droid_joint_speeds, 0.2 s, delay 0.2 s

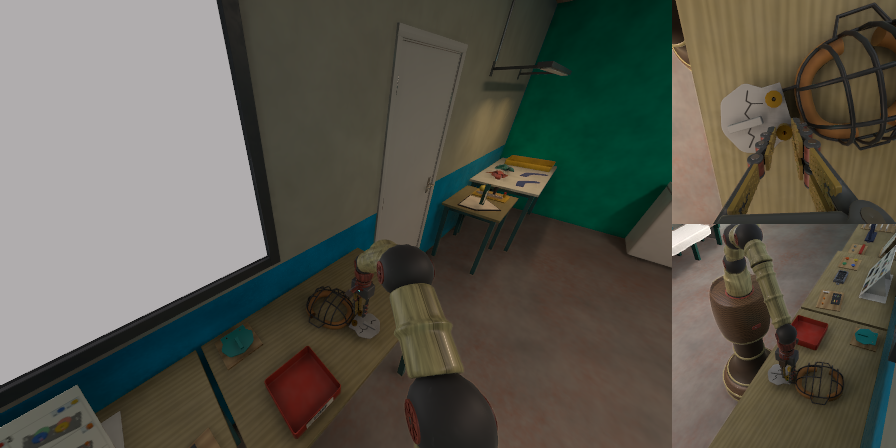R joints 9 33 26 75 0 46 52, 686 -101 914, -1 0 -100, 87 49 0, 24. Torso joints 255. Base. Camera 67 168 1770, 83 -21 -51, -24 -97 0

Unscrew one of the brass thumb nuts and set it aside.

[0.00, -0.02, 0.00, 0.00, -0.01, 0.02, -1.90, 0.84, 0.000, 0.000, 0.000, 0.00]
